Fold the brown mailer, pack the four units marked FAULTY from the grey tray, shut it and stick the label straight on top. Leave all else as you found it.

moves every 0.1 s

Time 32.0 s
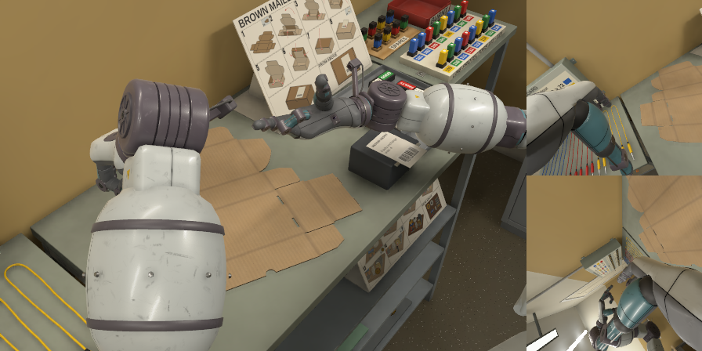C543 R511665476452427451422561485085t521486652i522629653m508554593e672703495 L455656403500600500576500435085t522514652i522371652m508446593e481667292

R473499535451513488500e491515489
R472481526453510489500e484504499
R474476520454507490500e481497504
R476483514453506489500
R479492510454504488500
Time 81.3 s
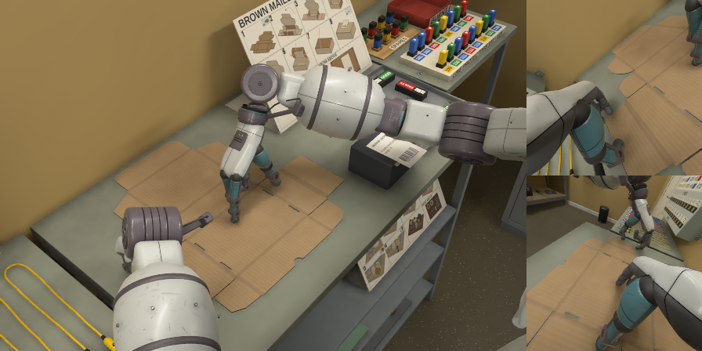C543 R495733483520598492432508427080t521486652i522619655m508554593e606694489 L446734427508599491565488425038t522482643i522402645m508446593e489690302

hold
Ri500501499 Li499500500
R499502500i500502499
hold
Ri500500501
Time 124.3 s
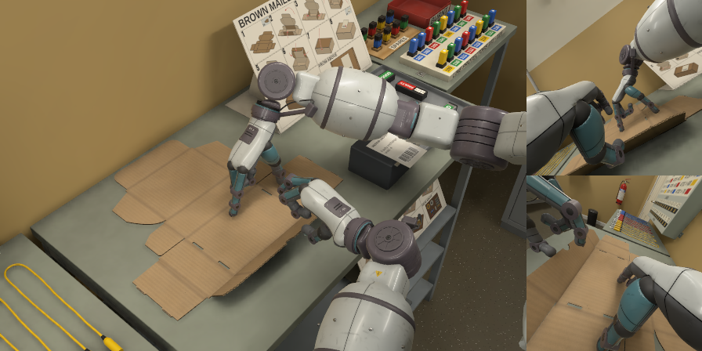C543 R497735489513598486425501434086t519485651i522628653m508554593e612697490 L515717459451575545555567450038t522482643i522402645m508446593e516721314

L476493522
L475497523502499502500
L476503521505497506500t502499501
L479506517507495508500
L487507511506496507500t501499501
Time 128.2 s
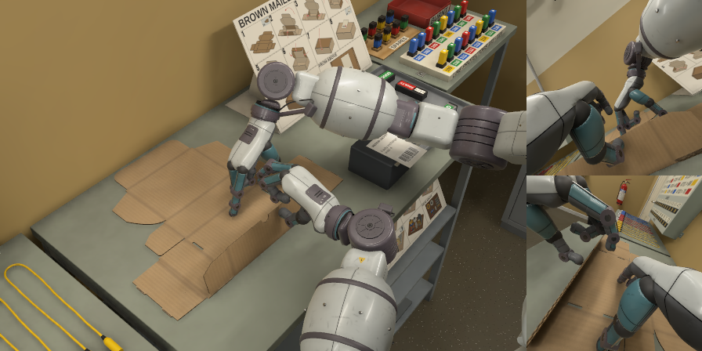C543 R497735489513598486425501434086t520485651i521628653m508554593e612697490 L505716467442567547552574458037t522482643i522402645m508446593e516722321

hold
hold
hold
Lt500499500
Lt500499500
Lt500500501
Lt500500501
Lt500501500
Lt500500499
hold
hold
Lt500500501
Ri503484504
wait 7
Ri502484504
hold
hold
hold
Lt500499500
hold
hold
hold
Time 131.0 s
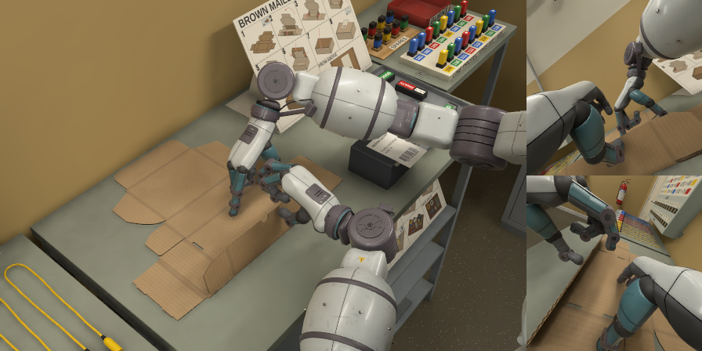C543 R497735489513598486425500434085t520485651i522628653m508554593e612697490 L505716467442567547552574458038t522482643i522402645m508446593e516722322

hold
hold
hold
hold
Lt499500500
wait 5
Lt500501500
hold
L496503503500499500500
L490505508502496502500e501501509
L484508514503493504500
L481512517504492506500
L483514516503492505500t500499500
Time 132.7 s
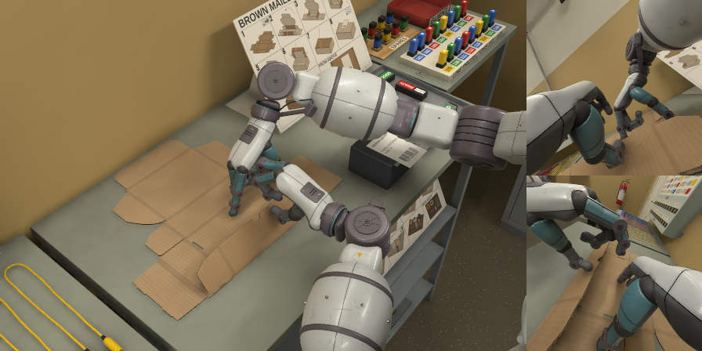C543 R497735489513598486425501434085t520485651i522628653m508554593e612697490 L499718471435562544551579465040t522484644i522402645m508446593e518723327

L486515512t500498499
L487514510
L486515510
L486514510501499502500
L488512509t502500502
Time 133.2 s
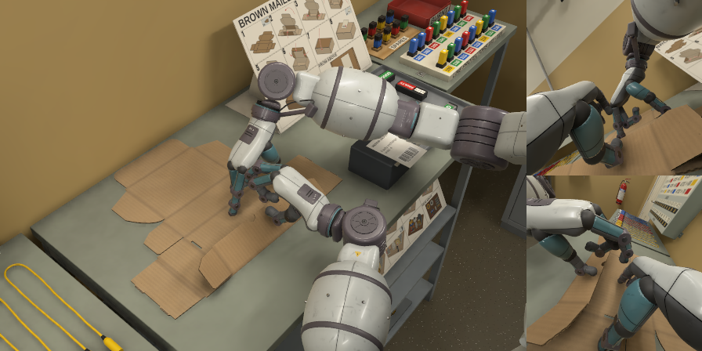C543 R497735489513598487425501434085t518486651i520628653m508554593e612697490 L498721473434562543552579467036t520480641i522402645m508446593e520724329

Rt501507501 Lt503501502
Rt502506501i505484504
Lt504502503
Lt505502503
Ri506484505
Rt503506501 Lt506502503
Ri506484504
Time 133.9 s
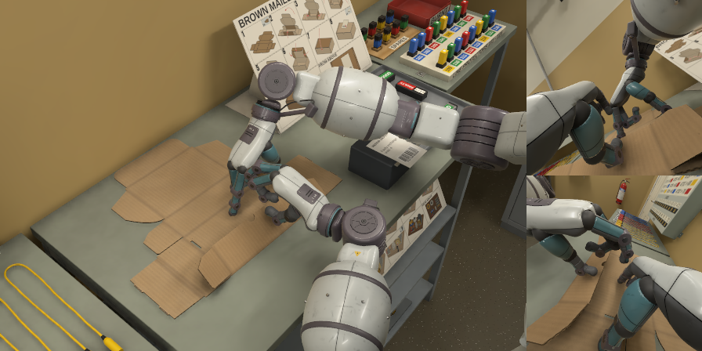C543 R497735489513598487425501434085t518486650i521628653m508554593e612697490 L498721473434562543552578466036t520480641i522402645m508446593e520724329

Lt506502503
Rt504506501 Lt506502503
Rt504506501
Ri505484504 Lt507502503
Rt505506501
Ri505484504
hold
Rt505505501
Rt506505501 Lt507501503
hold
Lt508501502
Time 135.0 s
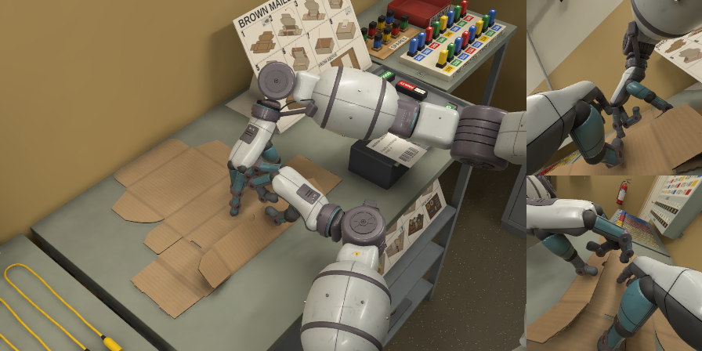C543 R497735489512598487425500433084t519486650i523627653m508554593e612697490 L498721473434562542552578466036t522481641i522402645m508446593e520724329

Rt507505502i504485504
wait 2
Rt508505502i503487503
Ri502487503 L491509508502499502500
L497501503501501500500e496497498
Rt508505501i501487503 L504492496499503497500e492495493
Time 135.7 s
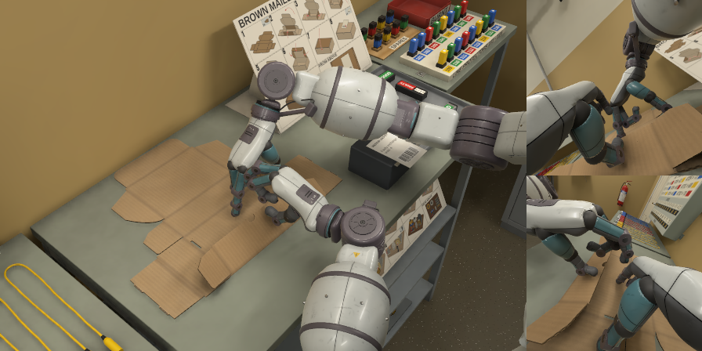C543 R497735489512598486426500433083t520486650i524625654m508554593e612697490 L498721472435563543552578465036t523480642i522402645m508446593e519724328

Rt508505501 L512490485494505491500e490494487
L517494474489507485500e489492480
L510503468486511483500t501501501e480483467
Rt505504501i498487502 L496510466486516484500t499501500e470471454
L483513465488521488500t494501500e461458440
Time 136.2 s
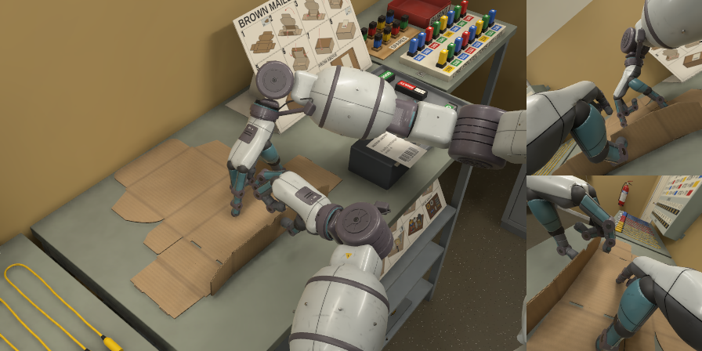C543 R496735489513598486427500432083t522486651i524625654m508554593e612697490 L504720460457582539560558444038t529482644i522402645m508446593e510717316

Ri498487502 L476510465491524491500e459447433
L471507466493526494500t495500500e460437432
Ri498487502 L469505467495528495500e464430437
Ri498487503 L468505470495528496500e467426447
Rt504505501 L469505472494526496500
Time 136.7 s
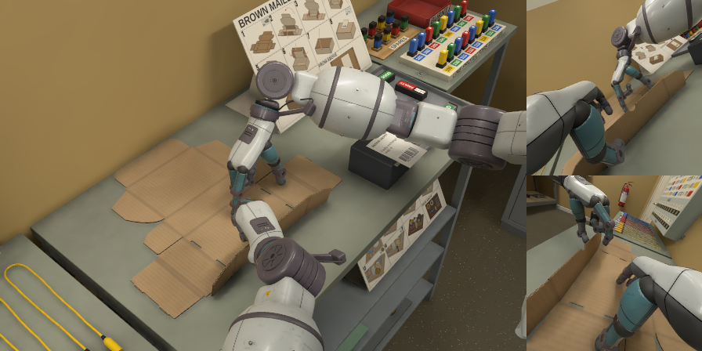C543 R497735488513598486427500432083t523486651i523625654m508554593e612697490 L493724443482590541533545417038t522482643i522402645m508446593e492687285

L472505478493522496500e476437477
Rt503504501i498488502 L476507483492519496500e481450489
L481507488492516497500
Rt502504501 L484506491494513498500
L487505494495509498500
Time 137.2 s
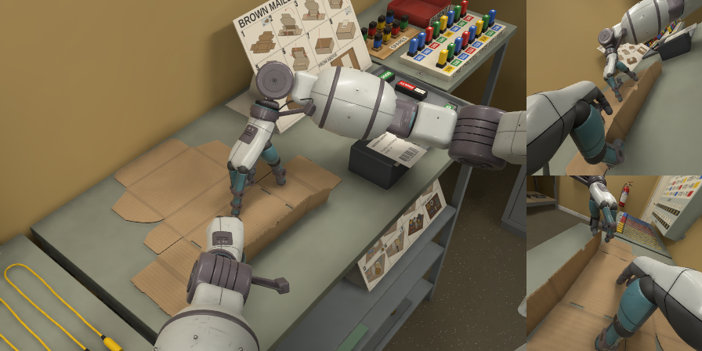C543 R497735488513598486427500432082t523487651i522624654m508554593e612697490 L484726434496594533507533406038t522482643i522402645m508446593e483663280

hold
Rt501504501 L495502501499502499500
hold
L498502502
hold
Rt500504501
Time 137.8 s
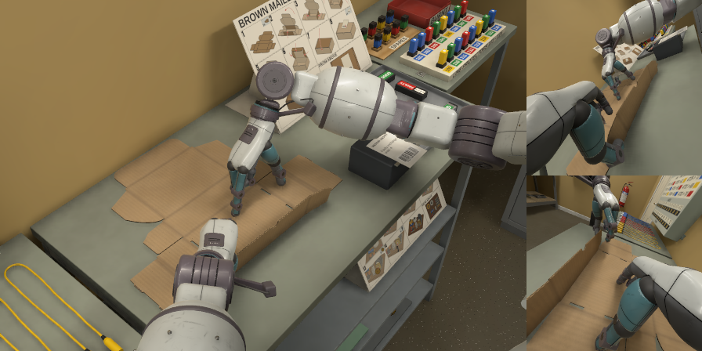C543 R497735488513598486427500432082t523487651i522624654m508554593e612697490 L482726432499595532503532405038t522482643i522402645m508446593e482659280

hold
hold
hold
Rt500504501
hold
Rt500505501
hold
Rt499505501
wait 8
Rt499505500
hold
Rt499506501
Rt498506502
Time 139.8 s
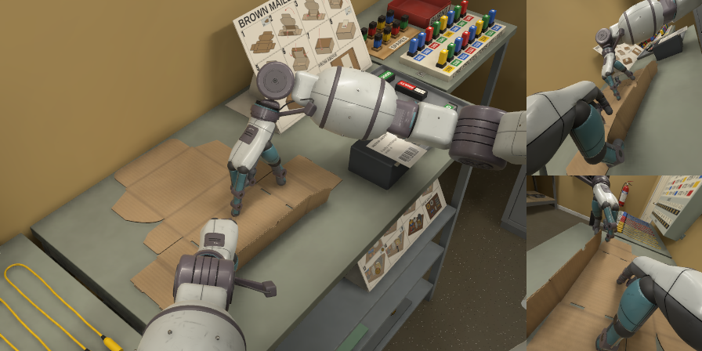C543 R497735488513598486426500432082t522487651i522625654m508554593e612697490 L482726432499595532503532405038t522482643i522402645m508446593e482659280

hold
hold
hold
hold
Rt498505500
hold
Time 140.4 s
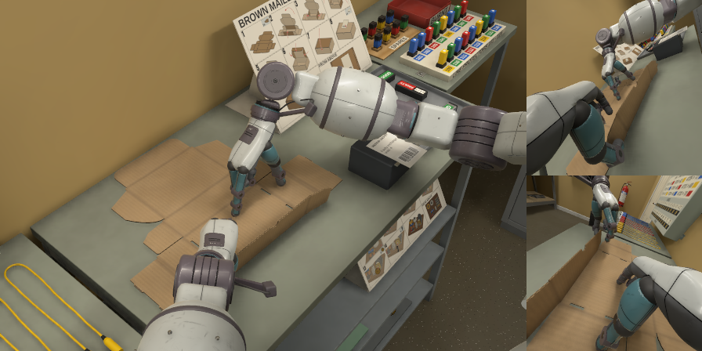C543 R497735488513598486426500432082t522487651i522624654m508554593e612697490 L482726432499595532503532405038t522482643i522402645m508446593e482659280

Rt498505501
hold
hold
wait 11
Ri499488503
hold
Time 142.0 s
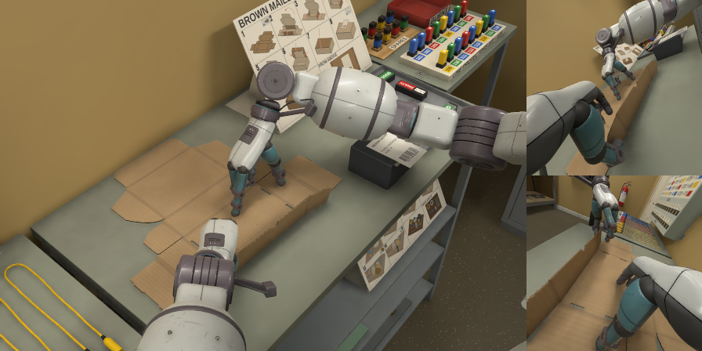C543 R497735488513598486426500432081t522487651i522623655m508554593e612697490 L482726432499595532503532405038t522482643i522402645m508446593e482659280

Ri500488502
Ri500490502
Ri499491502
Ri499491502
Ri499492501
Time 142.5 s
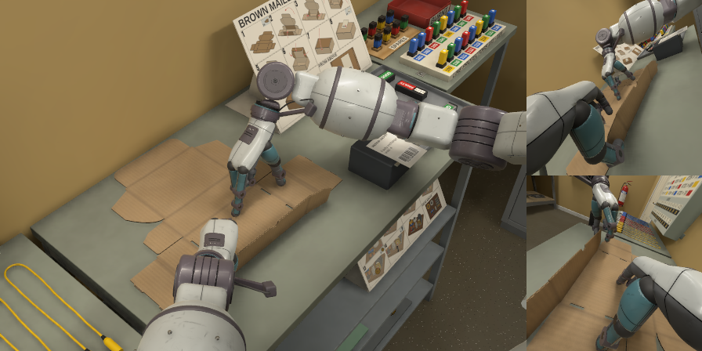C543 R497735488513598486426500433081t522487651i522624655m508554593e612697490 L482726432499595532503532405038t522482643i522402645m508446593e482659280

Ri499493501
Ri499493501
hold
Ri499492502
Ri499491502
hold
Ri499490502
hold
hold
hold
Ri499489502
hold
hold
hold
Ri499488502
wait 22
L500511499
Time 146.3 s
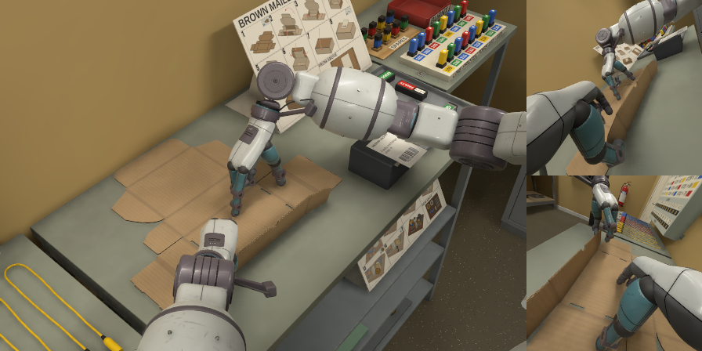C543 R497735488513598486426500433082t522487651i522624654m508554593e612697490 L482726432499595532503532405038t522482643i522402645m508446593e482659280

L500517496499502500500
L492515501499504500500
L482504510500507500500
L481500515501510499500
L485499514502512499500e496502514
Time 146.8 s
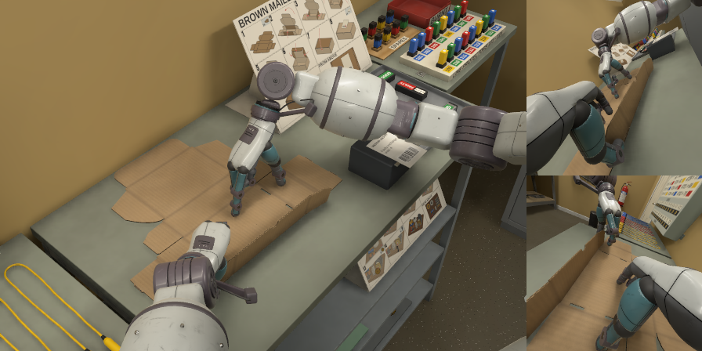C543 R497735488513598486426500433082t522487651i522624654m508554593e612697490 L478729434503595532492532406038t523482643i522402645m508446593e480657284

L489500513502513499500e501517512
L492500515503516499500e505530515
L493499518504520499500e504534523
L495498522505524498500e503533532
L498498524506524497500e501529539
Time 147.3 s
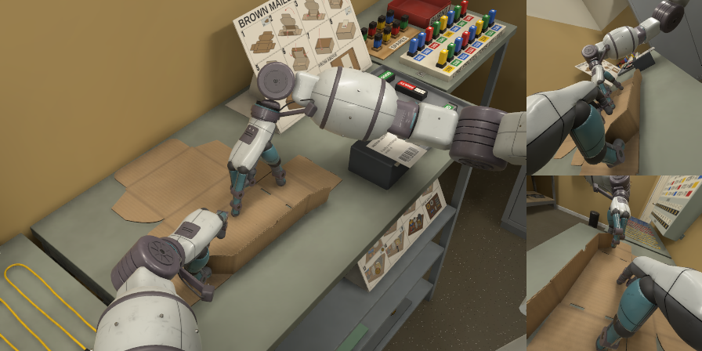C543 R497735488513598486426500433082t521487651i522624654m508554593e612697490 L476727442515592536463539416038t523483643i522402645m508446593e481670293

L503497525508523495500e502526541
L508496524510521493500e505526540
L516494522512520491500t499499499e507526538
L525493519511520490500e507524537
L532495514509519490500e507520531
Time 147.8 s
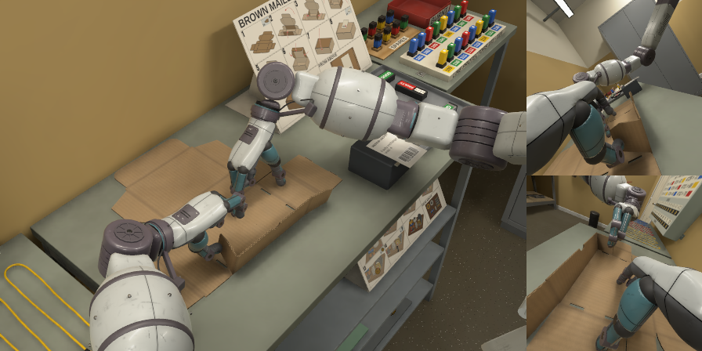C543 R497735488513598486426500433082t522487651i522624654m508554593e612697490 L485722451540581543444559442038t522482643i522402645m508446593e483682312

L536498507507517492500t499500500e507516522
L532501502504512494500e506511512
L524504498501508497500e504507504
L513504498500504498500t501500500e501503500
Le500501500
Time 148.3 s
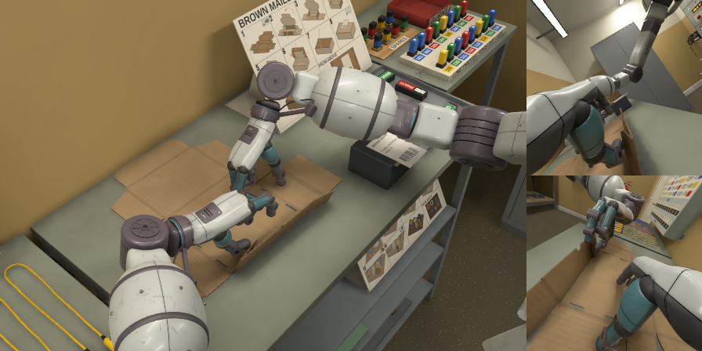C543 R497735488513598486426500433082t522487651i522624654m508554593e612697490 L499721451552575540440566455038t521482643i522402645m508446593e485687317

hold
hold
L491503504499498500500t501500501
L480502506498495501500
L465503505496490504500
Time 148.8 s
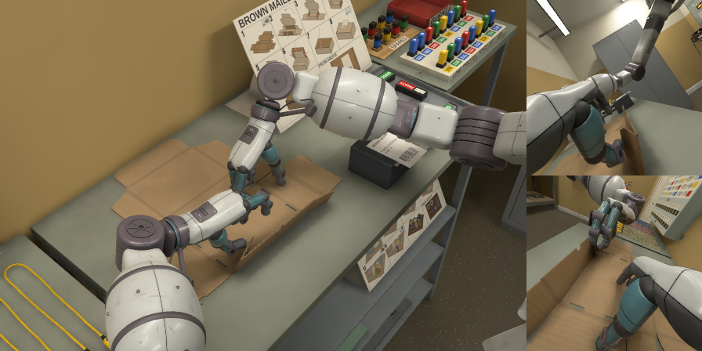C543 R497735488513598486426500433082t522487651i522624654m508554593e612697490 L494721452550576541441565452038t522482644i522402645m508446593e485687317

L454506500492484508500t501500500
L446507498490482510500e489477483
L442504499490486510500e487475494
Ri500488503 L438504506491493509500e487477518
L436505514492501507500t499500500e490481542
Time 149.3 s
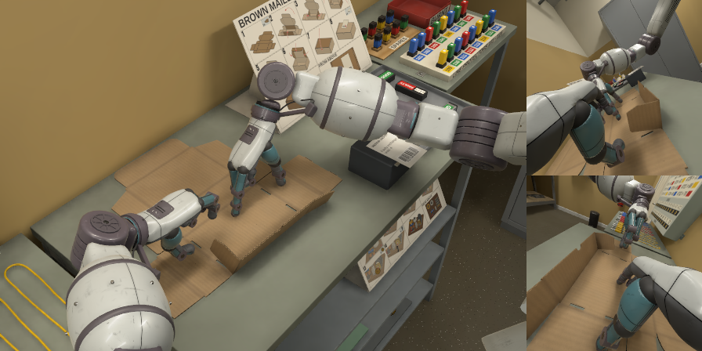C543 R497735488513598486426500433082t521487651i522624654m508554593e612697490 L466723451529588537444547431038t523482644i522402645m508446593e480677315

L436507520492505506500e492481561
L440511521492506507500e495480571
L457517519491505508500
Ri499489502 L480524515490502509500
L497529510492501508500
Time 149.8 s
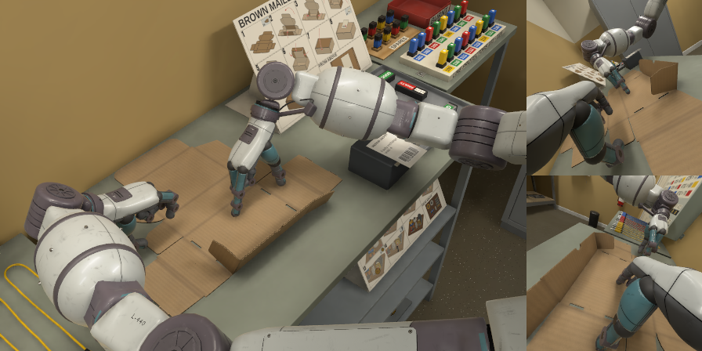C543 R497735488513598486426500433082t522487651i522624655m508554593e612697490 L446730458521595522435531430038t522482644i522402645m508446593e479669343

Ri499490502 L501524505
L501516504
L502509506499500500500
L505508509t501501500
L506508510t501502500
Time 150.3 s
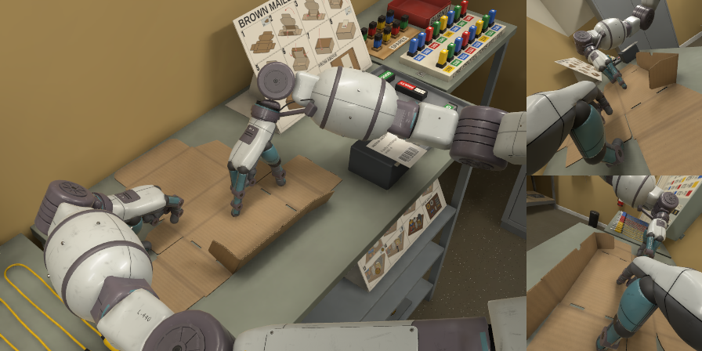C543 R497735488513598486426500433082t521487651i522624654m508554593e612697490 L447733460518596520434527430038t522482643i522402645m508446593e479670346

L504508508
L503508507
Lt501499501
hold
hold
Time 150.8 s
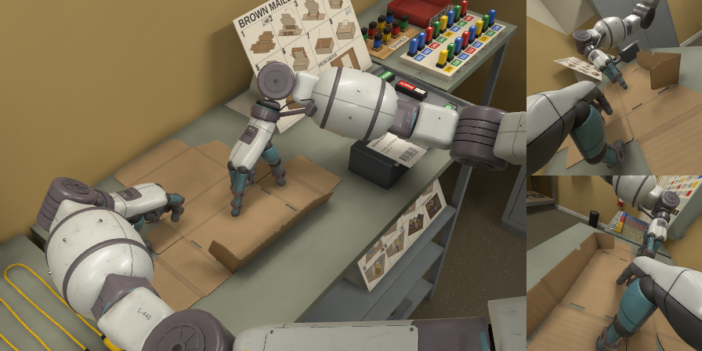C543 R497735488513598486426500433082t521487651i522624654m508554593e612697490 L448733460517597519434526429040t523484644i522402645m508446593e479670346

Ri499491502 Lt500498500
hold
Lt500497500
Lt500497499
hold
Ri500492501
Lt500497499
Ri500493501
Rt499505501i500491502
Ri500489503
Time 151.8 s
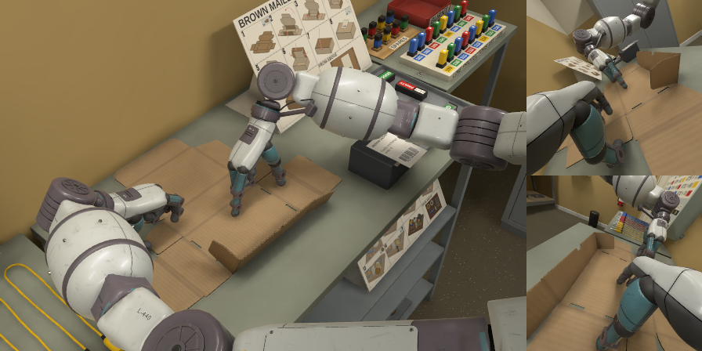C543 R497735488513598486426500433082t521487651i522625654m508554593e612697490 L447733460517597519434526429039t523483643i522402645m508446593e479670346

Lt499497500
hold
Ri500489502
Lt499496499
hold
Rt500505500
Lt499496499
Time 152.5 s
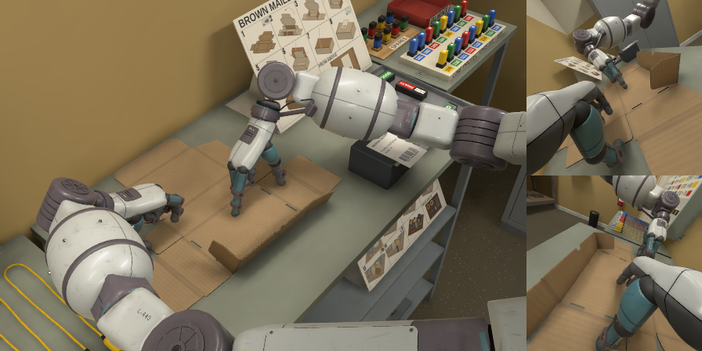C543 R497735488513598486426500433082t521487651i522625654m508554593e612697490 L447733460517597519434526429038t523483643i522402645m508446593e479670346

Rt500506501i500488502
hold
hold
Ri500487503 Lt499496499
hold
hold
hold
hold
Ri499488502
hold
Rt499506501
hold
hold
Lt499495499
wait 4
Lt499495498
hold
hold
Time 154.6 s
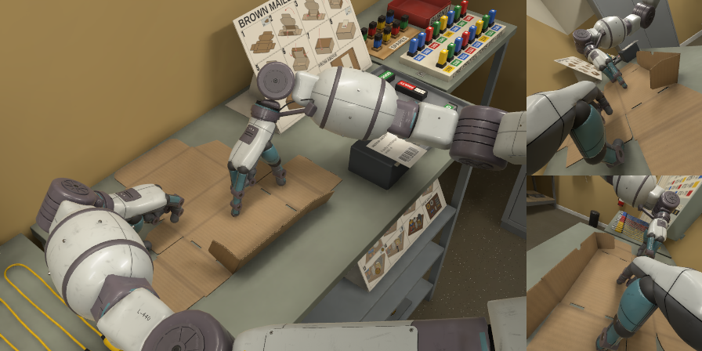C543 R497735488513598486426500432082t522487651i522625654m508554593e612697490 L447734460517597519434526429038t522482643i522402645m508446593e479670345

hold
hold
hold
Lt499496499
hold
hold
hold
hold
hold
Lt498496500
hold
hold
Ri500487503
Lt499495499
hold
hold
hold
hold
hold
Lt499495499
hold
hold
hold
Rt500505501
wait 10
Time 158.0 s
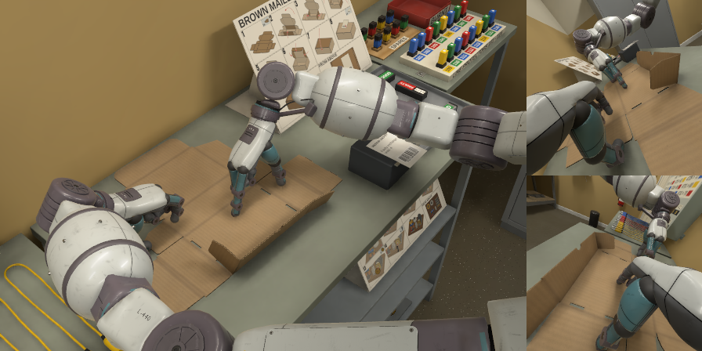C543 R497735488513598486426500433081t522488651i522624654m508554593e612697490 L447733460517597519434526429038t522482643i522402645m508446593e479670345

L503501506505501494500
L502493505509501491500
L500488504513501487500
Rt499505501 L500485504514500486500t500493498e504509502
L502487505513501487500t500492498
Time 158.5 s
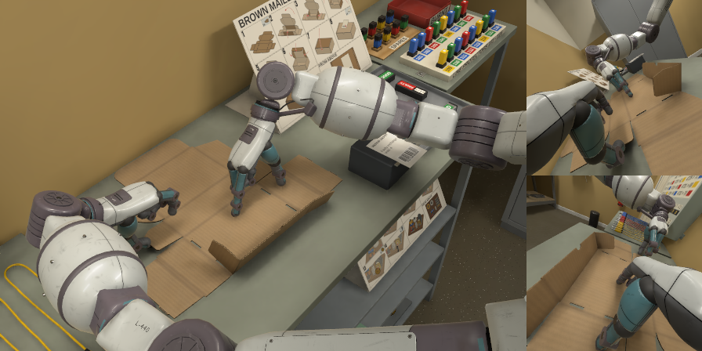C543 R497735488513598486426500433081t522487651i522624654m508554593e612697490 L447728460529590532439544434040t522484644i522402645m508446593e480673345

L505488508511501489500
Rt498505501 L508489511510501490500t500493498
L510490514509501490500
L512491517508501491500t500496498
Ri500489502 L514493518507501492500
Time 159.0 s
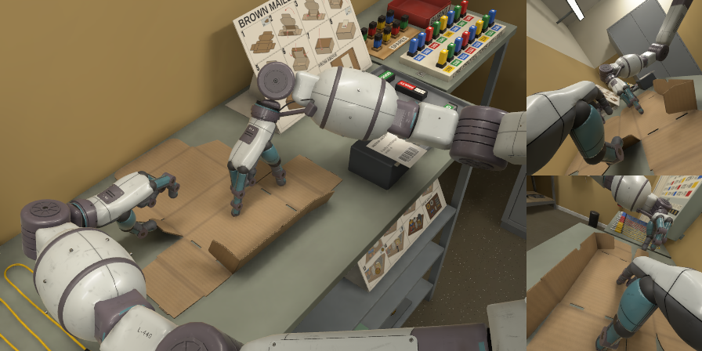C543 R497735488513598486426500433082t522487651i522624655m508554593e612697490 L450719463541579545446561442033t522477641i522402645m508446593e482676346

L516495520506500494500t501501501
L517496522505499495500t501502502
L517500524503494497500t501503502e503510492
Ri499488502 L518508525500489499500t500502501
L517513525498485502500t500502501
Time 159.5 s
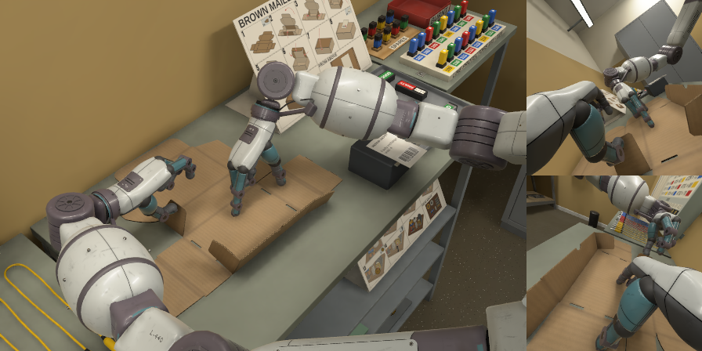C543 R497735488513598486426500433082t522487651i522624654m508554593e612697490 L459717473542574552453567442036t523480643i522402645m508446593e484681344

L517517526496483503500t500502500
L514522524494483504500t500502500
L512525522492484505500
Rt497505500 L507524517491487505500e495494490
L503520512491490504500
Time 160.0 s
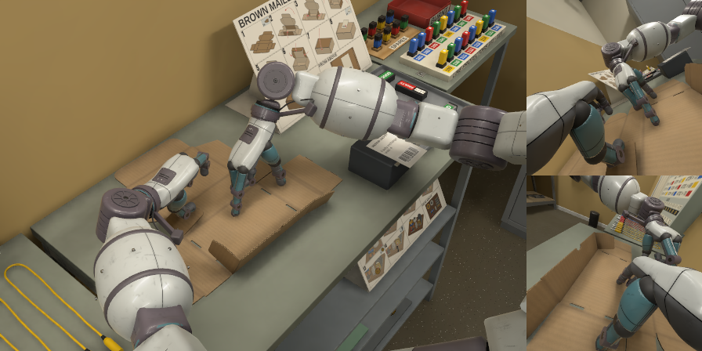C543 R497735488513598486426500433082t522487651i522624654m508554593e612697490 L466726483523583551466556425038t523483643i522402645m508446593e484683336

L500514506t499500500
L498508503498497501500
hold
L497503501500500500500
L494496496503504498500
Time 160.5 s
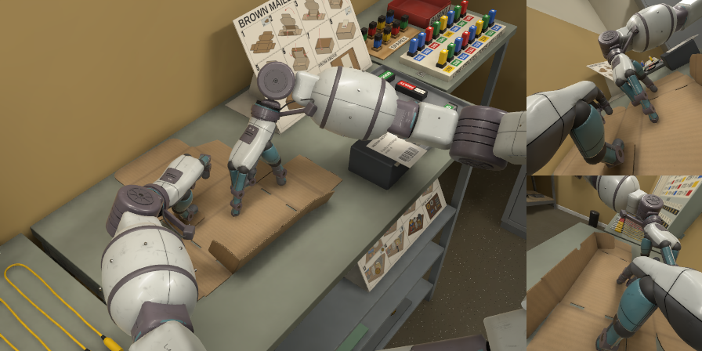C543 R497735488513598486426500433082t522487651i522625654m508554593e612697490 L466728484518586549469552420038t522482643i522402645m508446593e483681335

L489488490507508496500
L479481478509514494500
Rt497505501 L473480468509519494500e499496510
L470486458503522498500e493483513
L473496453496522502500e491476510
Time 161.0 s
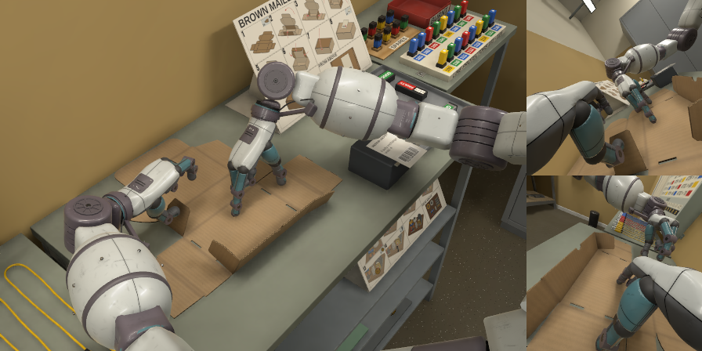C543 R497735488513598486426500433082t522487651i522624654m508554593e612697490 L458719471535578552455563436038t522482643i522402645m508446593e483681337

L480505446490515506500e488478488
L485509441488508508500e488482462
L488510438488503509500e489484446
L490510438489501509500e492485445
L492514443489501509500e496485449
